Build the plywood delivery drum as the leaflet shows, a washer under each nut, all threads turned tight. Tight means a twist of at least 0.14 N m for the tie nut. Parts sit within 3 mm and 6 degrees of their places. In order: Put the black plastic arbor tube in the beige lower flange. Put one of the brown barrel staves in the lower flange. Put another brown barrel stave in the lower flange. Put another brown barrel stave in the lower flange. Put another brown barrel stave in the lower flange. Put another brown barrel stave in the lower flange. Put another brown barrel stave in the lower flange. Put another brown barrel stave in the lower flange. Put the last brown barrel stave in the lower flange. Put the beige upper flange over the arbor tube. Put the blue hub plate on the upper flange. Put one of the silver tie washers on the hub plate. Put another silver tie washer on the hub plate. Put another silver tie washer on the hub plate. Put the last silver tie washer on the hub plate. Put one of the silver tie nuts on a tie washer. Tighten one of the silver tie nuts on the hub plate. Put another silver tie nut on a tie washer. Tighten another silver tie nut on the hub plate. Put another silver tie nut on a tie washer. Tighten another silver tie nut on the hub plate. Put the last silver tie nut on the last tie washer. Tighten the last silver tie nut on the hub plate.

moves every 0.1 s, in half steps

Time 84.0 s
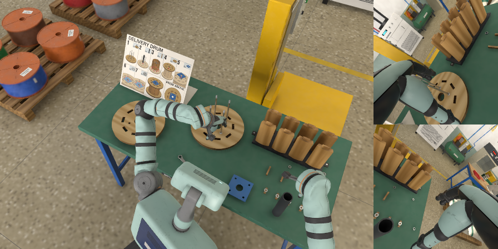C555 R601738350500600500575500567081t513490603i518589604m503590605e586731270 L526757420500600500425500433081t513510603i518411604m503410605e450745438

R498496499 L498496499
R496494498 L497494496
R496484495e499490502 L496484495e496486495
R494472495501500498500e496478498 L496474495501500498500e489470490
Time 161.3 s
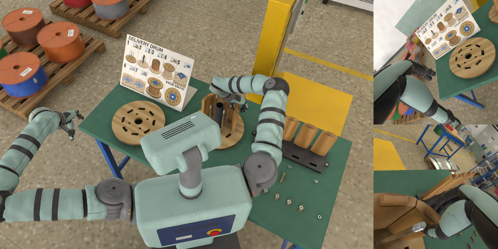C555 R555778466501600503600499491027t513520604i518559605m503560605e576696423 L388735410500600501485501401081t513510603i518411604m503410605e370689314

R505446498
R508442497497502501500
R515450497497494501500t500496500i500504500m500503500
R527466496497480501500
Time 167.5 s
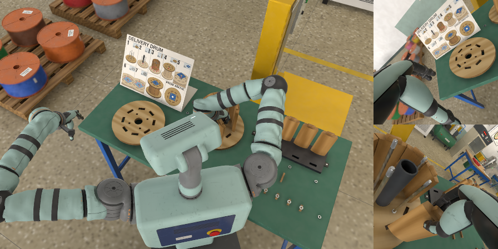C555 R531774443501600500593499538015t512526604i517553605m503554605e573693423 L387735410500600501485501401081t513510603i518411604m503410605e370689315

R437496517499526502500
R443498524499526502500
R452498532502524501500
R459498540502524501500
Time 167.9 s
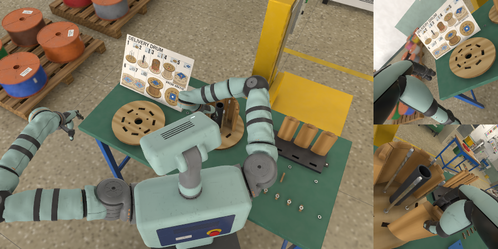C555 R518774450501600500598499519015t512526604i517553605m503554605e559697426 L387735410500600501485501401081t513510603i518411604m503410605e370689314

R466498548502522501500
R473500553502522501500
R480500562502522501500
R484502566502518501500
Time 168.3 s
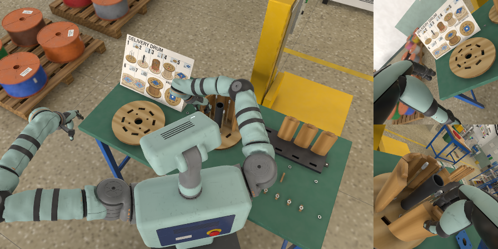C555 R512775461501600499600499503015t512526604i517553605m503554605e546701426 L387735410500600501485501401081t513510603i518411604m503410605e370689314

R490500560502516501500
R496498547502512501500
R502498523502506501500
hold
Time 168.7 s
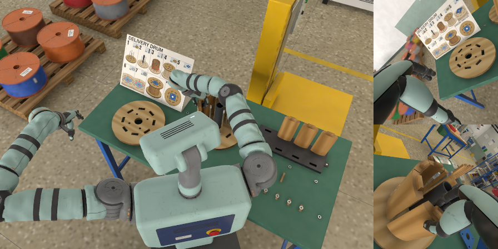C555 R510776471500600499600500493015t512526604i517553605m503554605e537707425 L387735410500600501485501401081t513510603i518411604m503410605e370689314

R504496500
R504496500
hold
hold
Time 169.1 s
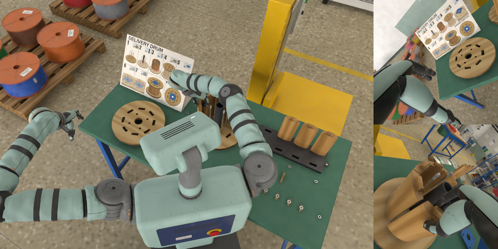C555 R510776471500600499600500493015t512526604i517553605m503554605e537707425 L388735410500600501485501401081t513510603i518411604m503410605e370689314

hold
R510498498501502498500
R519500498
R519502498501502498500
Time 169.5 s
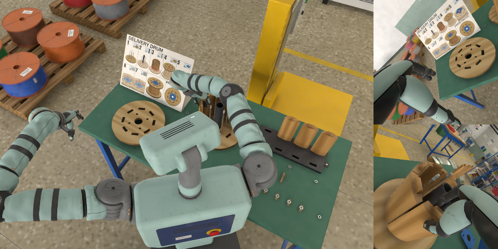C555 R512776471501600500600499492015t512526604i517553605m503554605e538707425 L387735410500600501485501401081t513510603i518411604m503410605e370689314

R513502497499502497500
R507500499
hold
hold
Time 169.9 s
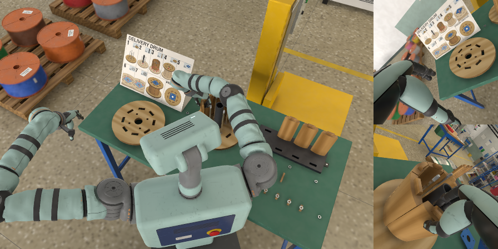C555 R513777472502600499600498492015t512526604i517553605m503554605e538707425 L387735410500600501485501401081t513510603i518411604m503410605e370689314

hold
R502504496
R503510495
R504512497
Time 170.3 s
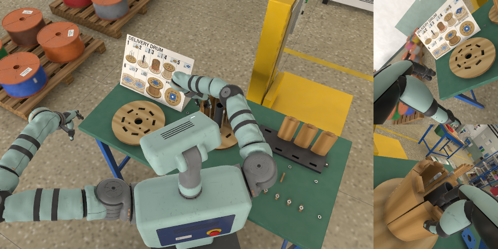C555 R513779471502600499600498492015t512526604i517553605m503554605e538708425 L388735410500600501485501401081t513510603i518411604m503410605e370689314

R504512497
R502506496
R502500496
hold
hold
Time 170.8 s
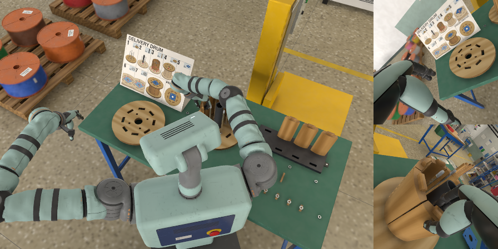C555 R513780471502600499600498492016t512525604i517553605m503554605e538710425 L388735410500600501485501401081t513510603i518411604m503410605e370689314

Rt500509498i500493498m500496498
Rt500501500i500499500m500499500
Rt500499500i500501500m500501500
Rt500499500i500502500m500502500
Rt500499500i500502500m500503500
Rt500498500i500503500m500503500
Rt500496500i500504500m500504500
hold
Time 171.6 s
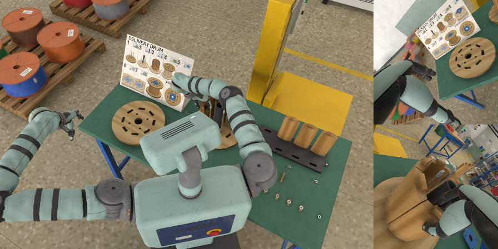C555 R513780471502600499600498492022t512523604i517556605m503557605e538710425 L387735410500600501485501401081t513510603i518411604m503410605e370689314

hold
hold
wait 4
R503482499
R503458499501500503500
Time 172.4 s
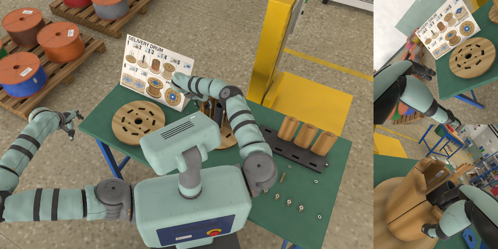C555 R513780471502600499600498492027t512520604i517559605m503560605e538709425 L387735410500600501485501401081t513510603i518411604m503410605e370689314

R506442496e514468503
R511438497501500503500
R520448497501496503500t500496500i500504500m500504500
R532462494499488502500
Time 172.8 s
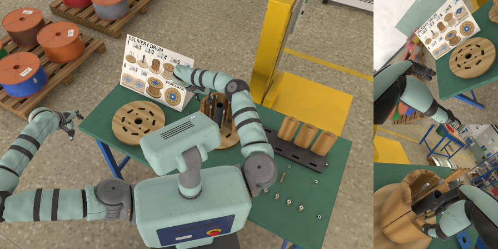C555 R515767471500600500600500493028t512519604i517560605m503560605e544700425 L387735410500600501485501401081t513510603i518411604m503410605e370689314

R550474494498480499500m500503500
R571484494498472499500
R588486491500464500500
R607486489500458500500
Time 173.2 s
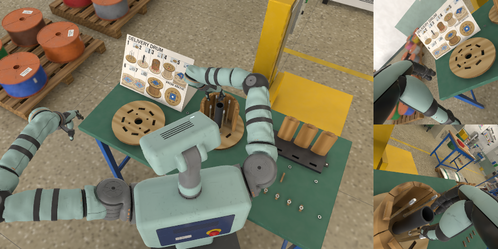C555 R529763470500600500599500515035t512516604i517563605m503563605e561692424 L387735410500600501485501401081t513510603i518411604m503410605e370689314

R619488487498456499500
R622490486498454499500
R621492488500452500500e625490445
R621496488500452500500e624502433
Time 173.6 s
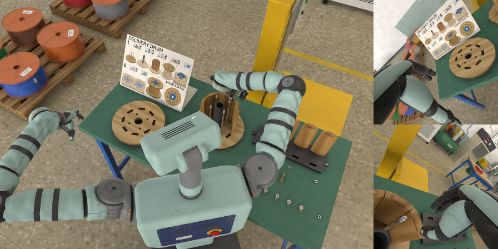C555 R556761467500600501587500549035t512516604i517563605m503563605e589687414 L388735410500600501485501401081t513510603i518411604m503410605e370689314

R621500488498452499500
R621502488498452499500
R614504489500456500500
R600504489500462500500
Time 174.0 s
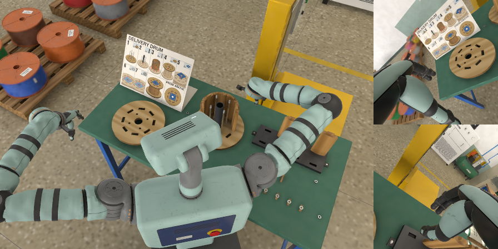C555 R582762465500600500564500577035t512516604i517563605m503563605e613689395 L388735410500600501485501401081t513510603i518411604m503410605e370689314

R580502489500470500500
R557500493502478501500
R533498497502486501500
R513498497
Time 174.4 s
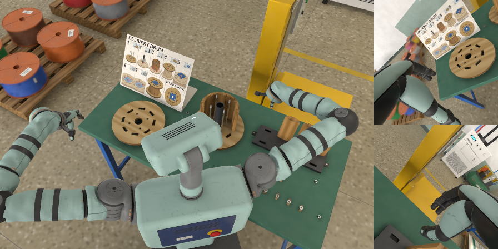C555 R595763464500600500548500587035t512516604i517563605m503563605e620691384 L388735410500600501485501401081t513510603i518411604m503410605e370689315

hold
hold
hold
hold
hold
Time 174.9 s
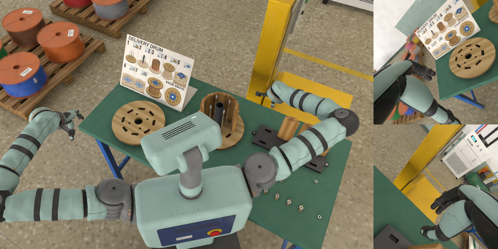C555 R595763463500600500548500588035t512516604i517563605m503563605e621691383 L388735410500600501485501401081t513510603i518411604m503410605e370689315

hold
R498496499
hold
hold
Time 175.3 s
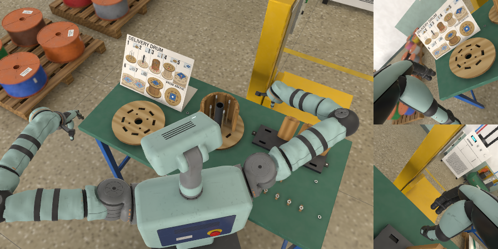C555 R595763464500600500548500587035t512516604i517563605m503563605e620691384 L388735410500600501485501401081t513510603i518411604m503410605e370689315

hold
B497497500
B489488499
B479476499
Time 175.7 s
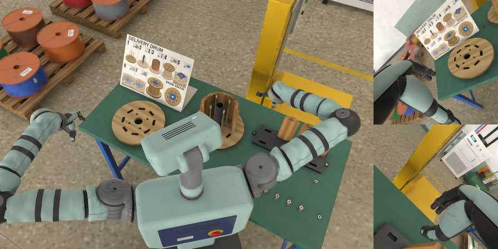C555 R596763463501600500549500587035t512516604i517563605m503563605e623691382 L389736409501600500485500401081t513510603i518411604m503410605e373689313

B471468499
B469466498
B473470498
B481479499
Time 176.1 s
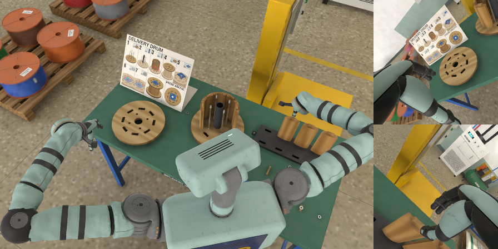C555 R619763449499600501549500587035t512516604i517563605m503563605e640691371 L411733396499600501484501401081t513510603i518411604m503410605e389689304

hold
hold
hold
R495498502498500499500
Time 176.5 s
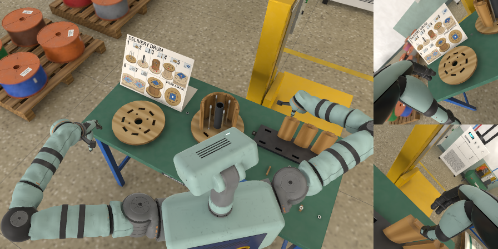C555 R615763451501600500549500587035t512516604i517563605m503563605e642691371 L407736399501600500484500401081t513510603i518411604m503410605e391689303

hold
hold
hold
hold
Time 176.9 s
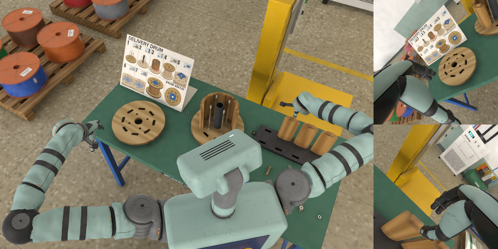C555 R618763449500600500549500587035t512516604i517563605m503563605e642691370 L411734397500600501484501401081t513510603i518411604m503410605e391689302

hold
hold
R496508500
R499522497
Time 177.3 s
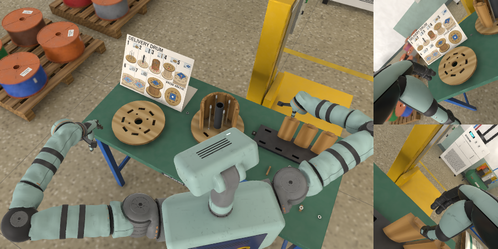C555 R616765451500600500549500587035t512516604i517563605m503563605e642691371 L409735398500600500484500401081t513510603i518411604m503410605e391689303

R505524496
R504520497
R501510498
hold
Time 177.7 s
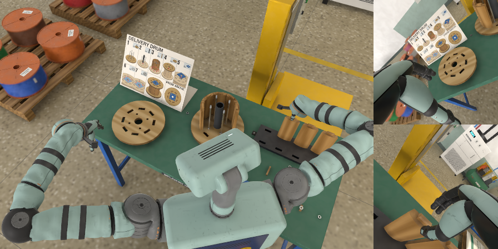C555 R617769450500600500549500587035t512516604i517563605m503563605e641692373 L410735398500600501484501401081t513510603i518411604m503410605e391689303

hold
hold
R507512495500502500500
R514528494
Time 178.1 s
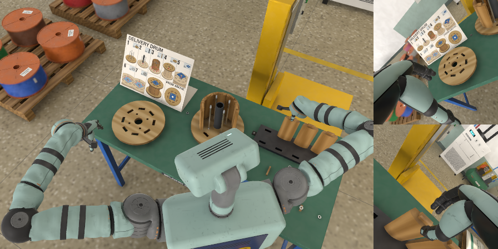C555 R618771450500600500550500587035t512516604i517563605m503563605e641693373 L409735398500600501484501401081t513510603i518411604m503410605e391689303

R513532493
R509530496
R504528497
R500524496
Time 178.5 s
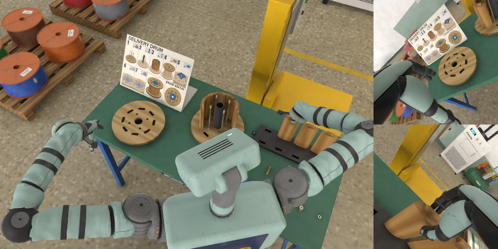C555 R619779450500600499550500587035t512516604i517563605m503563605e641695375 L409735398500600501484501401081t513510603i518411604m503410605e391689303

R500512496
R501502498
hold
Rt501503500i500497500m500497500
Rt501509500i500491500m500492500
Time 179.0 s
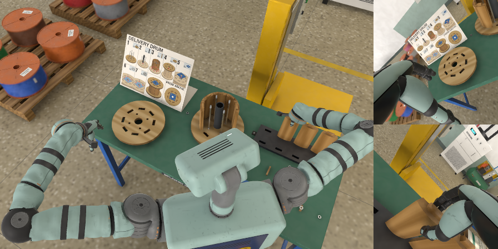C555 R619780449500600500550500587034t512517604i517563605m503563605e641696375 L409735398500600501484501401081t513510603i518411604m503410605e391689303

Rt501512500i500488500m500488500
Rt500504500i500495500m500496500
Rt500505499i500496499m500498499
Rt501512496i500492497m500497498
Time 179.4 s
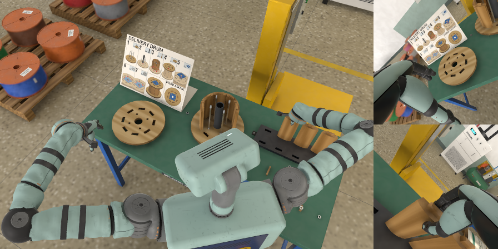C555 R619780449500600499550500587018t513524604i518554606m503555605e641696375 L409735398500600501484501401081t513510603i518411604m503410605e391689303

Rt502520493i500488495m500494497
Rt502518494
Rt502518494i499488496m501494498
R499488497
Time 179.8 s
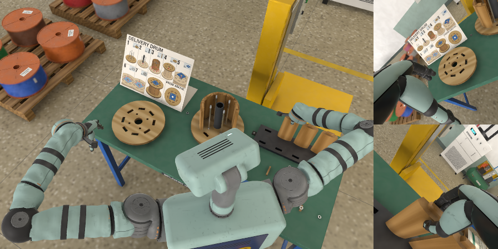C555 R619780450500600499550500587015t513526604i518553605m503554604e641696375 L409735398500600501484501401081t513510603i518411604m503410605e391689303

R499482497
R501476498
R501474498
R499476497
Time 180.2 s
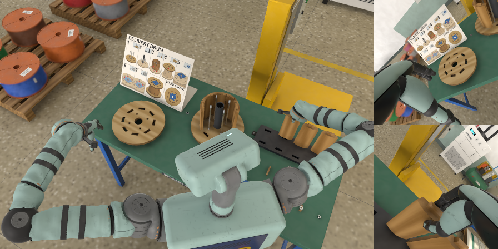C555 R619776449500600500550500587015t513526604i517553605m504554604e641695374 L409735398500600501484501401081t513510603i518411604m503410605e391689303

R499482497
R501488498
hold
hold
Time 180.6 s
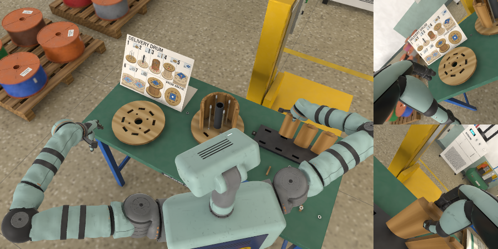C555 R619774449500600499550500587015t513526604i517553605m504554604e642694373 L409735398500600501484501401081t513510603i518411604m503410605e391689303

hold
R474496498500488500500
R446496495500474500500
R428496495500464500500
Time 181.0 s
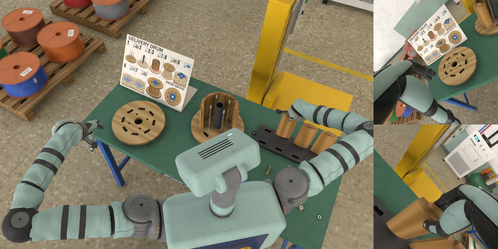C555 R613774449500600499541500591015t513526604i517553605m504554604e641694374 L410735398500600501484501401081t513510603i518411604m503410605e391689303

R419498496500456500500
R415498495501454503500e484494523
R415496495501454503500
R414496496500454500500
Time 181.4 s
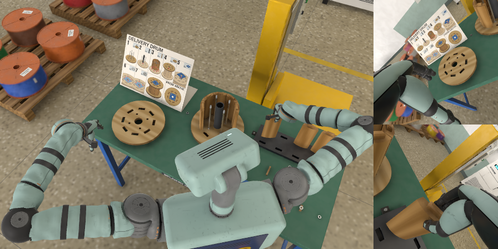C555 R595774449500600500508500600015t513526604i517553605m504554604e638693378 L409735398500600501484501401081t513510603i518411604m503410605e391689303

R414498496500456500500
R413496498499456502500
R413496498499454502500
R414498501501454503500
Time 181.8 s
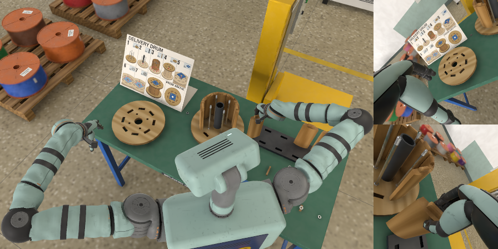C555 R578774449501600499478501598015t513526604i517553605m504554604e632693386 L409735398500600501484501401081t513510603i518411604m503410605e391689303

R415498504501456503500
R419500505499458502500
R424500508500460500500e449494542
R437500508502468501500e453492534
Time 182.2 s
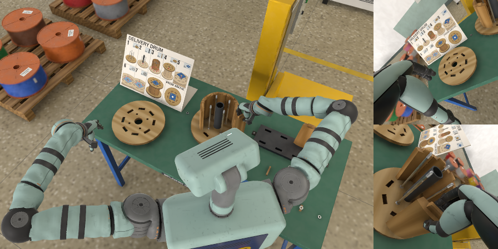C555 R557775451501600499444501583015t513526604i517553605m504554604e622693396 L409735398500600501484501401081t513510603i518411604m503410605e391689303

R455500508501476503500e465498525
R478498504499486502500
hold
R502496496502500501500
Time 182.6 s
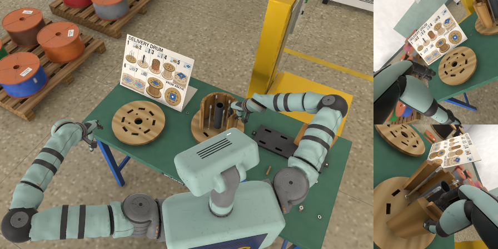C555 R550775452500600499434501575015t513526604i517553605m504554604e617692399 L409735398500600501484501401081t513510603i518411604m503410605e391689303

hold
hold
hold
hold
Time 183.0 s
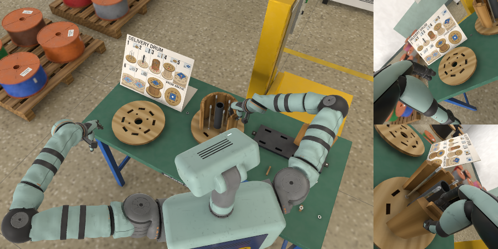C555 R550775452500600500434500576015t513526604i517553605m504554604e618692399 L409735398500600501484501401081t513510603i518411604m503410605e391689303

R503498499
R505498498
hold
hold
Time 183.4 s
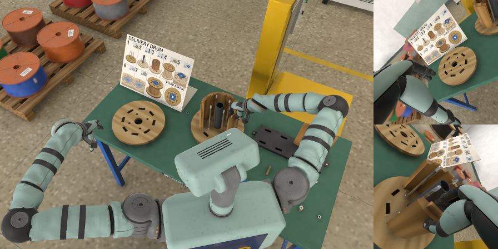C555 R551775452500600500435500576015t513526604i517553605m504554604e618693399 L409735398500600501484501401081t513510603i518411604m503410605e391689303

hold
hold
R495498502
R493500505499500502500
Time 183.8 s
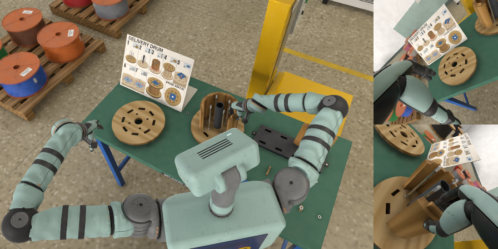C555 R550775453500600500434500576015t513526604i517553605m504554604e617693399 L409735398500600501484501401081t513510603i518411604m503410605e391689303

R495502504
R496504503
hold
hold
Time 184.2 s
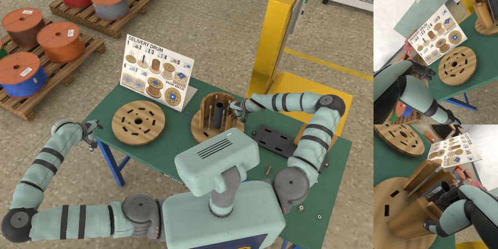C555 R549776454499600499435500576015t513526604i517553605m504554604e616694400 L409735398500600501484501401081t513510603i518411604m503410605e391689303

hold
hold
R502502496501502503500
R502506496503502504500
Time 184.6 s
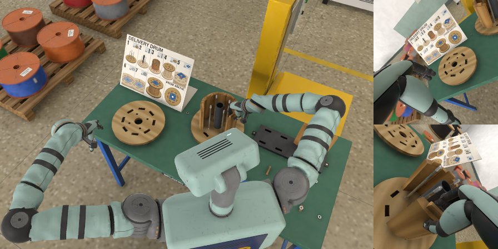C555 R549777453498600500435499576015t513526604i517553605m504554604e617694400 L409735398500600501484501401081t513510603i518411604m503410605e391689303

R503510499
R503514499
R501508498
hold
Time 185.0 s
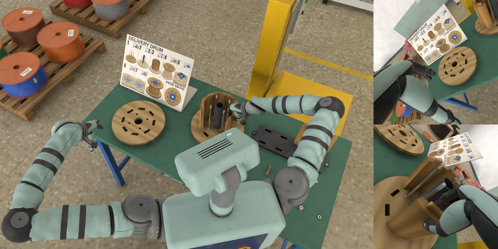C555 R549780454498600500435498576015t513526604i517553605m504554604e617696401 L409735398500600501484501401081t513510603i518411604m503410605e391689303

R502498496
hold
Rt502514495i500491497m499496498
Rt501505499i500497500m500499500
Rt500499500i500501500m500501500
Ri500501500m501501500
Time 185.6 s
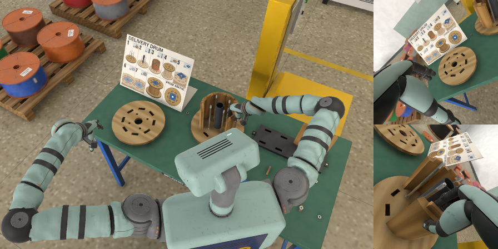C555 R549780454498600501435498576017t513525604i518555606m504555605e617697401 L409735398500600501484501401081t513510603i518411604m503410605e391689303

Rt500498500i500501500m500502500
Rt500498500i500502500m500502500
Rt500496500i500504500m500503500
Rt500497500m500502500
Rt500497500i500502500
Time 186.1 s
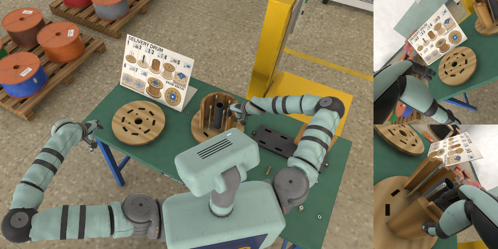C555 R549780454498600501435498576024t513522604i518558605m504558605e617697401 L409735398500600501484501401081t513510603i518411604m503410605e391689303

Rm500501500
Rt500498500
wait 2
R501496498
R501492498
R501470498i500501500
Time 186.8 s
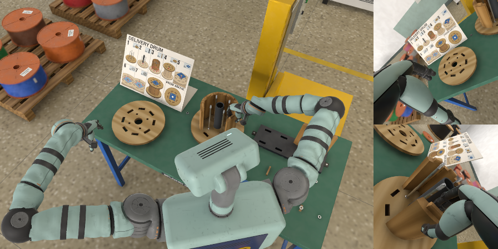C555 R549779454498600501435498576027t513519604i518559605m504559605e617696400 L409735398500600501484501401081t513510603i518411604m503410605e391689303

R502448496499500497500
R505440496
R511444497499502497500t500497501i500503500m500504501
R523458494499508497500t500496501i500503500
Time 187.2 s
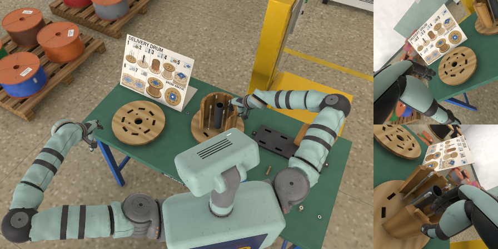C555 R550769453499600500435499576028t513519604i518560606m504559605e618689397 L409735398500600501484501401081t513510603i518411604m503410605e391689303

R539474493498516499500t500497500
R556488491500524500500m500501500
R574496486500532500500
R596498484500538500500
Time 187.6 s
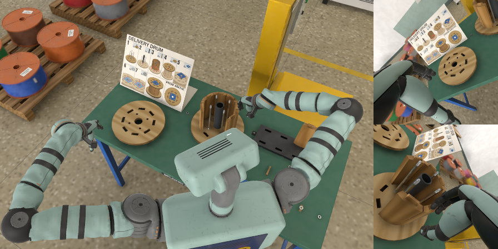C555 R562765452500600500450500587035t513516604i518563606m504563606e626687390 L409735398500600501484501401081t513510603i518411604m503410605e391689303

R610500482500544500500
R618502480498548499500
R621504479498550499500
R620502481501548498500
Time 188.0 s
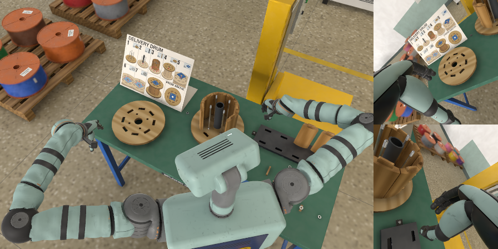C555 R588766447499600500484500599035t513516604i518563606m504563606e638689376 L409735398500600501484501401081t513510603i518411604m503410605e391689303

R620502481501548498500
R621502479498550499500
R620502481498550499500
R613500481499546497500
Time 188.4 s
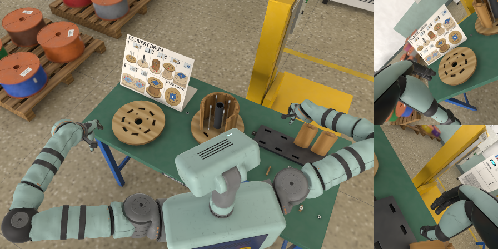C555 R614766443499600500521500598035t513516604i518563606m504563606e645692362 L409735398500600501484501401081t513510603i518411604m503410605e391689303

R601502482499542497500
R582502486501536498500
R559502490501528498500
R539506493499516497500
